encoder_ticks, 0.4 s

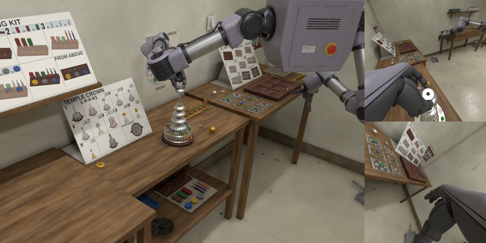R joints -34 8 138 149 63 -155, 308 -283 188, 12 -38 -92, 92 -30 25, 96, tips 15 -12 123, 26 105 124, 5 106 125, -16 106 122, -40 102 103. L joints -1 62 104 104 -89 -33, 344 394 285, -46 -20 -87, -53 85 8, 12, tips 14 -27 124, 22 -63 125, 5 -45 63, -12 -43 56, -28 -41 51. Torso joints 660. Base. Camera -1170 741 888, 87 -21 -45, -21 -98 5
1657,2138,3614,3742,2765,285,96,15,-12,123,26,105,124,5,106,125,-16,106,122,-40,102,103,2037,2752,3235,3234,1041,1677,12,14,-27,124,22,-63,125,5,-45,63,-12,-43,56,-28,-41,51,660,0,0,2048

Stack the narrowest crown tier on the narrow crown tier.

1657,2137,3614,3742,2765,284,96,15,-12,123,26,105,124,5,106,125,-16,106,122,-40,102,103,2038,2729,3223,3212,1032,1667,0,20,-49,117,20,-41,117,5,-45,63,-12,-43,56,-28,-41,51,660,0,0,2048
